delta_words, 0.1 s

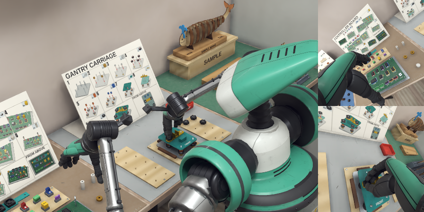R 23 1142 1614, -1 100 -1, -10 0 100, 5, tips 15 37 124, 23 55 125, 7 58 125, -10 40 66, -21 39 60. L -216 949 1167, 0 100 0, 73 0 -68, 96, tips 15 12 123, 21 -106 124, 4 -106 125, -13 -107 122, -28 -104 102. Base. Camera 2065, -1 53 85, 100 1 0

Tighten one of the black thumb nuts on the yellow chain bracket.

R right 1 down 7 cw 26 tipright 1 open 3t500500500i501505502m500500501l500500500 L away 1 B500500500
